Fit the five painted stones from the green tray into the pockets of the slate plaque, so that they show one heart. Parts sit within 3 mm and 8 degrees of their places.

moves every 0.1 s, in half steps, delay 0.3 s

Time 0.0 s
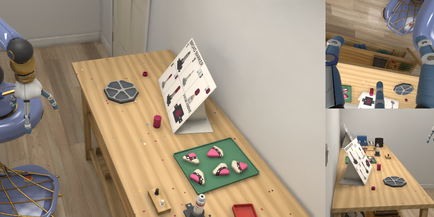C540 R407699473500600499486501599142t500418647i571541647m429541647e341614517

hold
B502498501
B506493504
B512485507
B519478511
B525471515
B531464518
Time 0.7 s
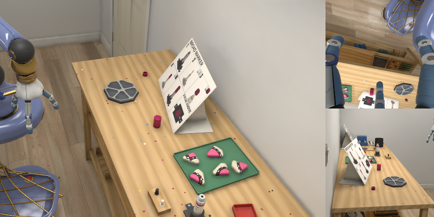C540 R409699472500600499486501599142t500418647i571541647m429541647e342614516

B535459520
B540454523
B543450525
B546448527
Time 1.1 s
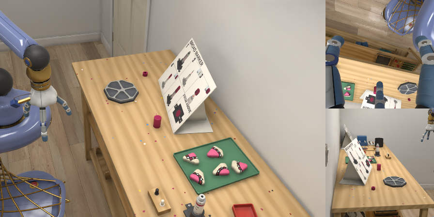C540 R424699464500600499481501598142t500418647i571541647m429541647e354614506

B548445528
B548446528
B547446527
B546447527
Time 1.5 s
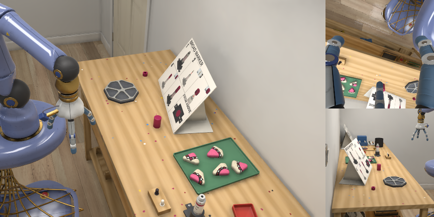C540 R449699453500600499474501597142t500418647i571541647m429541647e375614490

B544450525
B540455523
B536459521
B530464518
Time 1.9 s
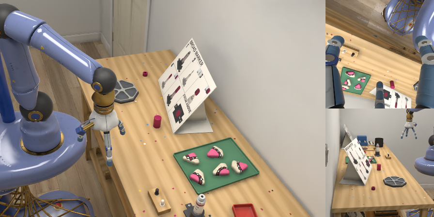C540 R476699443500600499467501594142t500418647i571541647m429541647e400614474

B525470514
B519477511
B513485507
B506493504
